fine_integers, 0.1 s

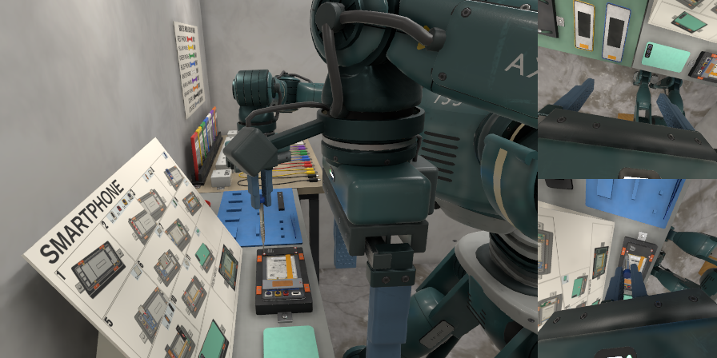R 389 -79 966, 0 1 -100, -89 -46 0, 13. L 300 315 1051, 0 0 -100, 0 -100 0, 110. Base. Camera 368 562 1248, 1 -94 -35, -100 1 -5
38932,-7876,96604,-26816,16258,14,1273,30021,31527,105109,31414,-2,-1,11000,0,0,0

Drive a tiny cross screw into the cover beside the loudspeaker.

38895,-7897,96204,-21844,22605,58,16,30055,31517,105103,31415,-2,-10,11000,-6,2,0
